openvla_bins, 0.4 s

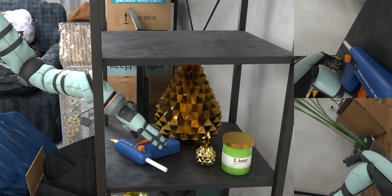R -387 45 493, 89 -21 40, 43 67 -60, 81, tips 13 -10 103, 18 89 104, 3 90 105. L 3 110 933, 47 64 61, -68 -18 71, 81, tips 13 10 103, 18 -89 104, 3 -90 105. Camera 1125, 1 -94 -33

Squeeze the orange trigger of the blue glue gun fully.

128 128 128 128 128 128 255 128 128 128 128 128 128 128 128 128 135 138 138 128 128 128 255 128 128 128 128 128 128 128 128 128
